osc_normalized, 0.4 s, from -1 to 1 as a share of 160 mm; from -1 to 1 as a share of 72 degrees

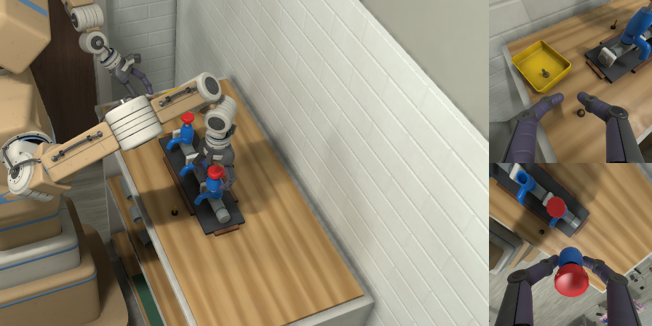R 451 -321 230, 0 0 -100, 60 -80 0, 31, tips 0 -24 145, 0 24 146. L 444 173 94, 58 -35 -74, -51 -86 0, 20, tips 0 19 146, 0 -18 146. Base. Camera -37 -1295 1512, 34 58 -74, 91 -41 10

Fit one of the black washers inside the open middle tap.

[0.001, -0.002, -0.002, 0.000, 0.000, 0.000, 0.74, 0.000, 0.000, 0.000, 0.000, 0.000, 0.000, -0.140, -0.025, -0.088, 0.001, 0.002, 0.012, 0.68, 0.000, 0.000, 0.000, 0.000, 0.000, 0.000, 0.000, 0.000, 0.000]
